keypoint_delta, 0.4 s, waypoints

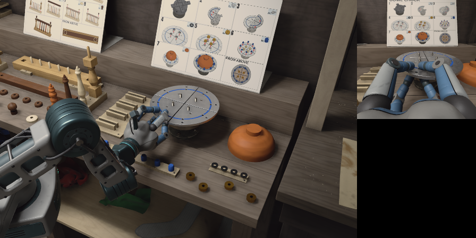R -57 678 925, 47 -2 88, 63 71 -32, 20, tips 0 -20 157, 19 0 157, 0 19 157, -19 0 157. Base. Camera 786, 0 60 80, 100 0 0

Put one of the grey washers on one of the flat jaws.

R498500497491489504510511495t500493500i508500500m500508500r491500500 B500500500
